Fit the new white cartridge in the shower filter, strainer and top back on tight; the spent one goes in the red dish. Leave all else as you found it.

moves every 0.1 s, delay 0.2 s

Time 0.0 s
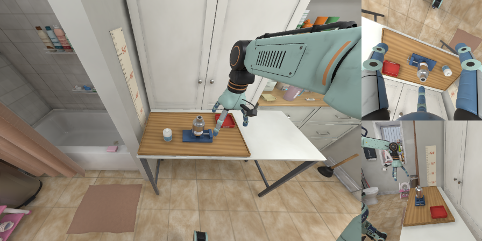C544 R547591337500600499401500516142t500418647i571541647m429541647e553517251

hold
B505500500
B518500500
B533500500
B546500500
B552500499
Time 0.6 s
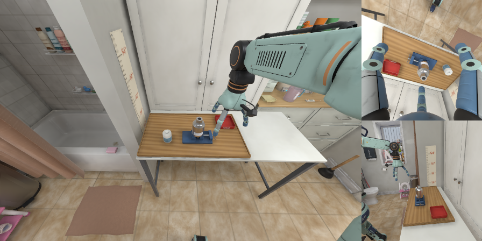C544 R547590338500600500401500516142t500418647i571541647m429541647e553517251

B549500499
B541500500
B526500500
hold
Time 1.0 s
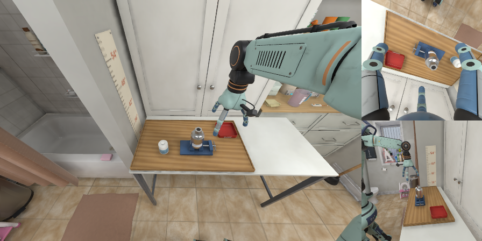C544 R547591337500600499401500516142t500418647i571541647m429541647e553517248

hold
R499498495500502500500t500501500i499500500m501500500 B500500500
R499500500500513500500t500512500i490494500m510494500
R498504506500527500500
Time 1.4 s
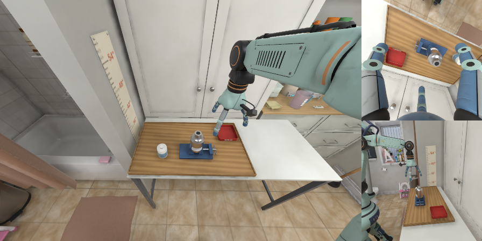C544 R547591337500600499401500517142t500418647i571541647m429541647e553517252

R496505504500541500500t500511499i491495499m509495499
R493505500500552500500t500507499i491495499m509495499
R490507503500557501500t500506500i490495500m510495500
R488510507500557501500t500505500i490494500m510494500
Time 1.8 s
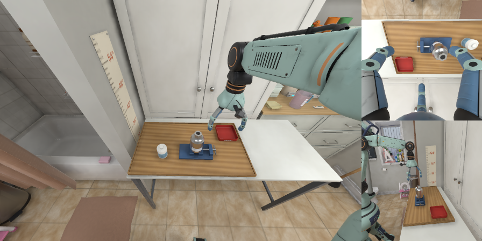C544 R546592338500600499415501552123t500430647i561535647m439535647e553517252

R487511507500557500500t500506500i495497500m505497500
R486512506500557500500t500507500i496497500m504497500
R485512506501557500500t500503500i499499500m501499500
R485512507501557500500t500504501i487493500m513493500
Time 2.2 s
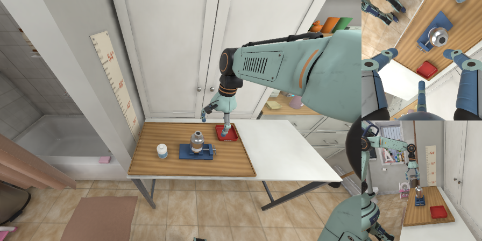C544 R540597340500600499495501600102t500439646i550529647m450529647e552519255

R485512507500557501500t500501500i499500500m501500500
R486512507500557501500t500506500i493496500m507496500
R486512506500557500500t500502500i505503500m495503500
R485512506500557500500t500501500
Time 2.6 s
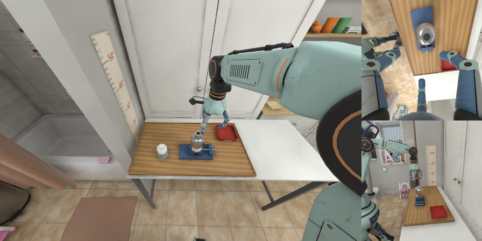C544 R534602343500600500573500568090t500443647i544526647m456526647e550521259

R486511506500558501500
R488510506500557501500
R490508505500557500500
R492507504500556500500
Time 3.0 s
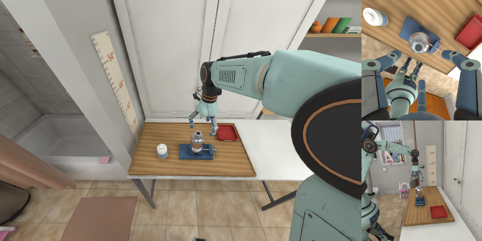C544 R528607346500600499599500488094t500445647i547528647m453528647e547523263

R494505502500546500500
R497502501500535501500
R499501500500519501500
R500500500500506500500
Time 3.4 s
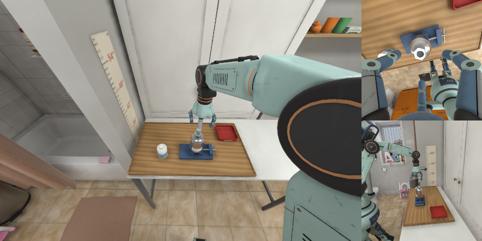C544 R525610347500600499564499423094t500445647i548528647m452528647e546525266

hold
hold
R500508500501501500500t500505500i496497500m504497500
R499517501501503500500
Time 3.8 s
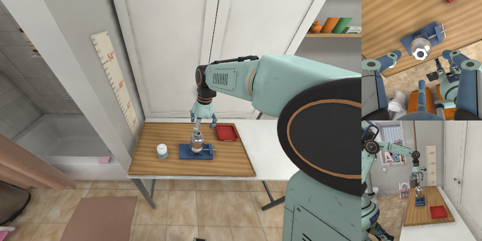C544 R524610348500600499555500417094t500445647i548528647m452528647e546525266

R499529502500506500500t500505500
R499540502500508500500t500504500i496498500m504498500
R499544502500506500500t500504500i496498500m504498500
R499543500t500504500i496498500m504498500
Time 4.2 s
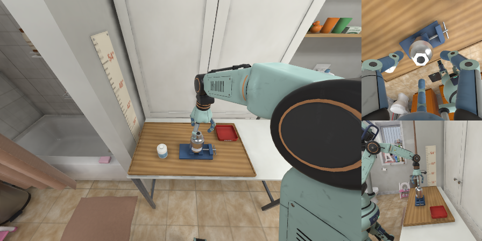C544 R524617348500600500551500414086t500449647i544525647m456525647e545526268

R500533500501500499500t500505500i496498500m504498500
R500521500t500505500i496498500m504498500
R500510499t500499500i496497500m504497500
Ri500499500m504497500
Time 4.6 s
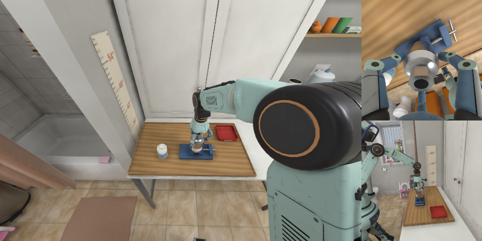C544 R524636348501600500547500412076t500454647i540523647m460523647e543530274

Rt500499500m505497500
R500500500t500508499i493496499m507497499
R500500501500499500500t500519496i478488494m520489494
R500500501500493500500t500529492i466481487m532482486
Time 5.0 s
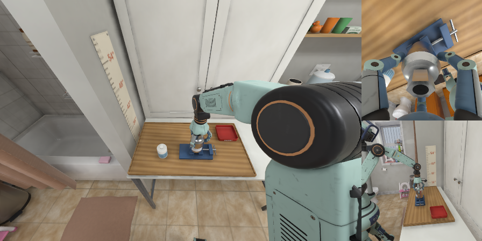C544 R524637348501600501547500412074t500453647i540522647m463521647e543531275

R500500500500484500500t500529491i465479485m535480484
R500500499500467500500
R500500499500450500500i468477485m537483484
R499500499500442500500
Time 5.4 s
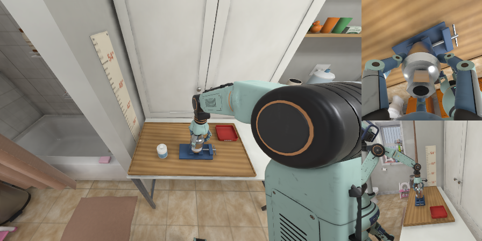C544 R524637348500600501561500421069t500456646i535523646m463519646e543531275

R499500499500441500500i468477485
R499500499500442500500
R499499500500441500500
R499499500500441500500
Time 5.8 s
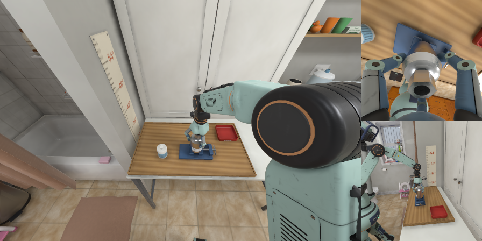C544 R524638348500600500600500494069t500457646i538522646m465521646e543531275

R499500499500442500500
R499500499500443500500
R499499499500441500500
R499499499500442499500m533479484
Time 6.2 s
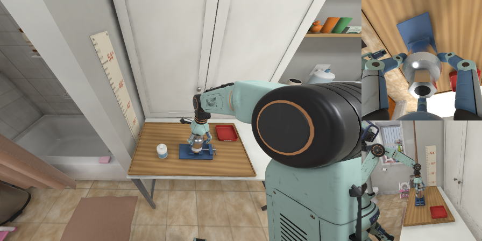C544 R524637348499600500568501573069t500458646i538523646m465522646e543531275

R498500499500442499500
R498500498500442500500
R499499498500442500500
R499500498500442500500i466476485m534480485
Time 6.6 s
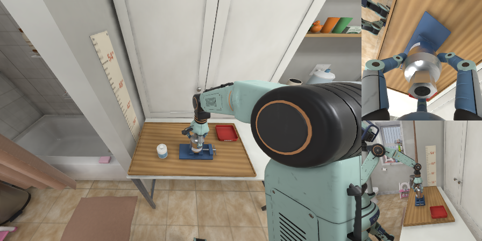C544 R524637348500600500486500599069t500458646i537523646m464521646e543531275

R499500498500442500500
R499499497500443499500
R499500497501442499500
R499500497500442500500
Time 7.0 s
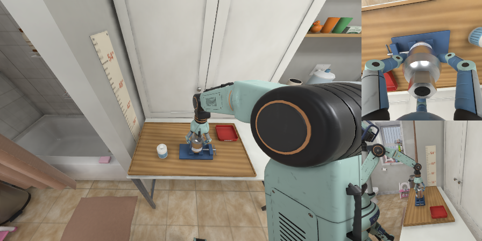C544 R524637348500600499421500561069t500458646i537523646m464521646e543531275

R500500497500443500500m536482485
R500500498500442500500
R500500498500442499500
R500500498501442499500i468476486m537482484
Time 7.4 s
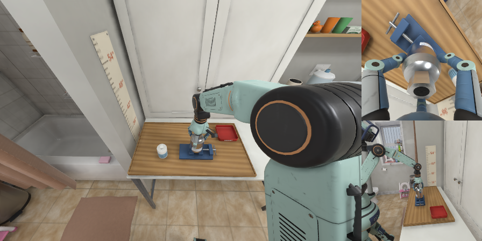C544 R524637348500600500405500468069t500457646i536523646m463520646e543531275

R501500498501441500500
R501500498500442500500
R501500498500446500500
R501500499500466500500
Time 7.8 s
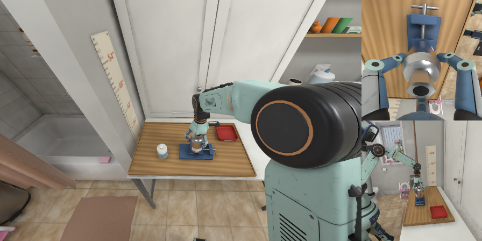C544 R524637348500600500465500406069t500457646i537522646m464520646e543531275

R501500499
hold
hold
Rt500515497i482488495m519491494
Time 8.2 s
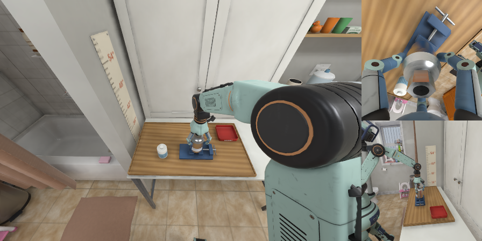C544 R524637348500600500505500400070t500456646i538521646m465520646e543531275

Rt500499500i499500500m500500501
Rt500498500i502501500m498501500
R501500500500506500500t500496500i503502500m497502500
R501500500500526500500t500496500i504503500m494504499
R500501500500547500500t500496500m493504499
R500501500500557500500t500498500m496503500
R500500500500558500500t500500501m499501500
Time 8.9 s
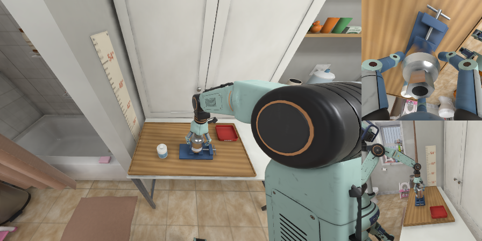C544 R524637348500600500478500402079t500451646i541524646m460523646e543531275

R500500500500559500500
R500500500500558500500
R500501500500559501500t500501500
R500501500500558501500
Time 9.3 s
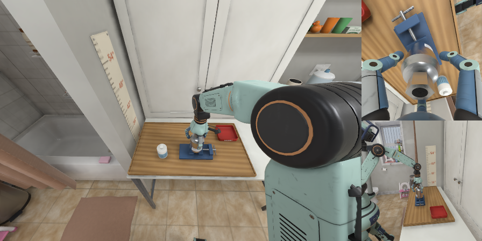C544 R524637348501600500410500455083t500450647i542525646m457525646e543531275

R500500500500558500500
R500500500500557500500
R500500500500559501500
R500500500500558501500
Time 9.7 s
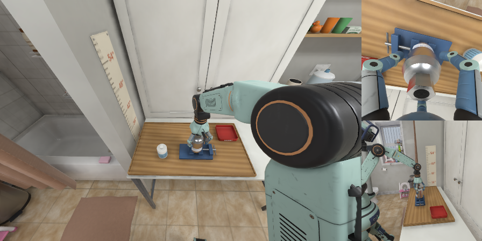C544 R524637348500600500409500541083t500451647i542525646m457525646e543531275

R500500500499559501500
R500500500499558500500
R500500500500558500500
R500500500500559500500
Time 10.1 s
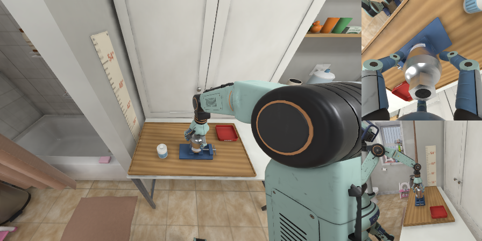C544 R524637348499600499474501597083t500451647i542525646m457525646e543531275

R500500500500558501500
R500500500500558501500
R500500500500558500500
R500500500500554500500
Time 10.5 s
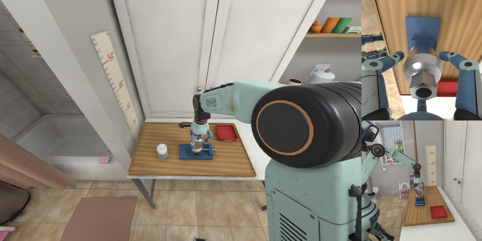C544 R524638348499600500559501581083t500451647i542525646m457525646e543531275

R500500500500533500500
R500500500500511500500
R500500500500502500500
hold
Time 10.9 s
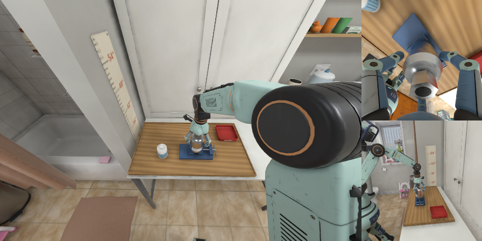C544 R524637348500600500595500531083t500451647i542525646m457525646e543531275

hold
Rt500506500i495497500m505497500
Rt500503500i497498500m503498500
R500500500500499500500t500512498i485491498m515491498
R500500499500495500500t500505500i501500500m504497500
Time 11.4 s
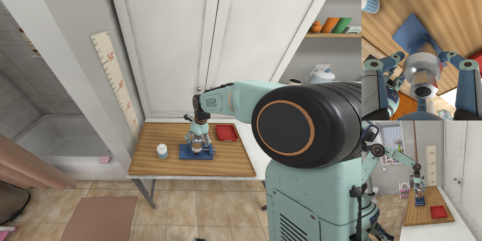C544 R524637348500600500595500530081t500452647i542524646m458525646e543531275

R500500499500475500500t500499500i501500500m500500501
R500500499500453500500t500511498i486491497m513493497
R500500500500443500500t500521494i471482491m526485491
R500500500500442500500t500528491i462477485m535480484
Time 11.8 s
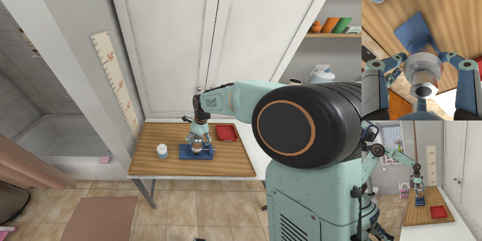C544 R524637348500600500584500554074t500456647i541524646m462522647e543531275

R499500500500442499500m535481485
R499499500500442499500i465478486
R499499500500442500500m536482485
R499500499500442500500
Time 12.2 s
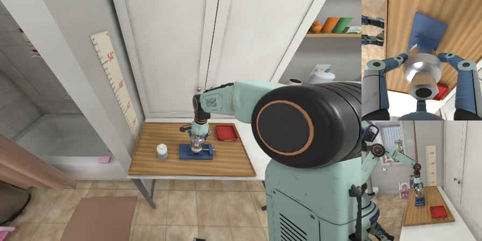C544 R524638348500600500511500599069t500459646i538524646m463520646e543531275

R498499499500441499500m537483485
R498499499500442499500
R498500499500441500500
R498500498500441500500
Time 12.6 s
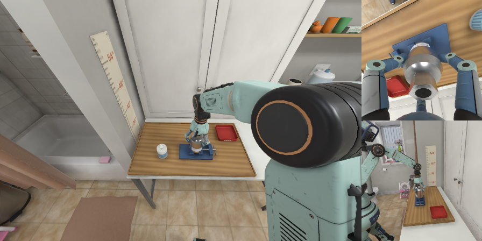C544 R524637348500600499439500579069t500459646i537524646m462519646e543531275

R498499498500442499500i467477486m538485485
R498500497501442499500
R498500497501441500500
R499500497500441500500
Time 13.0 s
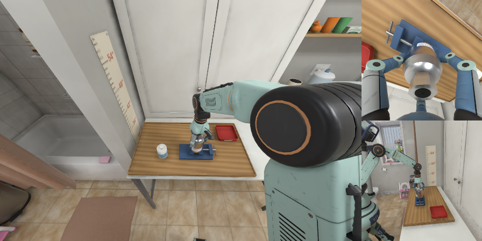C544 R524637348500600499400500491069t500459646i537524646m462519646e543531275

R499500497500442499500
R499500497500442499500
R500500497500442500500
R500500497501446500500i467479487m538487485
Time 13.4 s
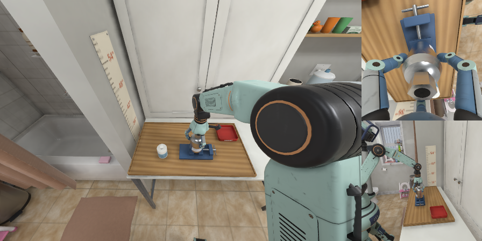C544 R524637348501600500444500417069t500458646i538523646m462519646e543531275

R500500497501465500500
hold
hold
R501500497500500500500
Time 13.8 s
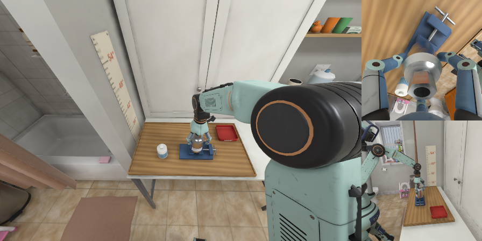C544 R524637348500600500504500400069t500458646i539521646m464519646e543531275

hold
R500500499
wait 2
Ri465480486m536486485
R500500500500500500500
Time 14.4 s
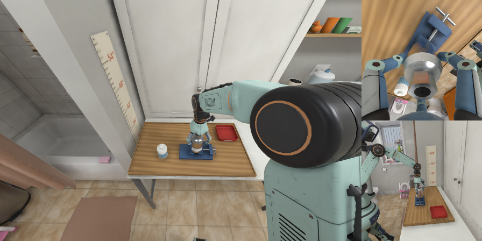C544 R524637348501600500505500400069t500458646i539521646m464519646e543531275

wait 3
R500500500500500500500
Ri464481486
hold
hold
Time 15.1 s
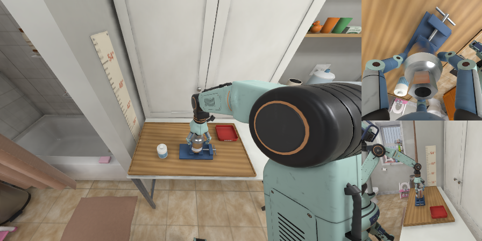C544 R523637349501600500505500400069t500458646i539522646m464520646e543531275

hold
R501500498t500515497i479489495m521491494
R502500497501501500500t500501500i498499500m502499500
R502500497501502500500t500498500i502501500m499501500
R501500498500506501500t500497500i503502500m497503500
R501500499500525501500t500496500i505504500m494505500
R501500499500547500500t500496500i504503500m494505500
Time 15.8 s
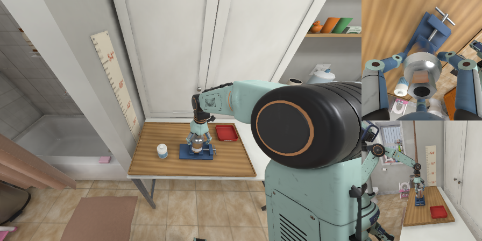C544 R524637348501600501504501400073t500455646i540522646m462519647e543531275

R500500499499557500500t500496500i501501500m496503500
R499500500499557501500t500498500m499501500
R500501501500559500500
R500500501500559500500t500501500
